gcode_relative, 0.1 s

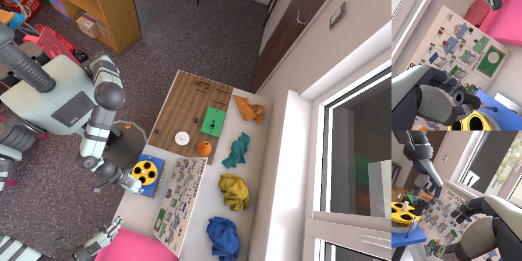R 534 -238 1006, -15 64 -75, 48 71 51, 50, tips 13 8 105, 20 71 105, 5 71 105, -8 34 55. L 506 -92 976, 0 0 -100, -99 -13 0, 15, tips 13 -25 104, 20 -54 105, 5 -51 105, -8 -36 46. Base. Camera 677 -5 1829, -14 33 -93, 79 60 10

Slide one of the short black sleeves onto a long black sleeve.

T1 G91 G1 X0.0 Y0.0 Z0.0 A0.0 B0.0 C0.0 S49.6
T2 G91 G1 X0.2 Y-0.2 Z-1.9 A0.0 B-0.2 C0.0 S0.3
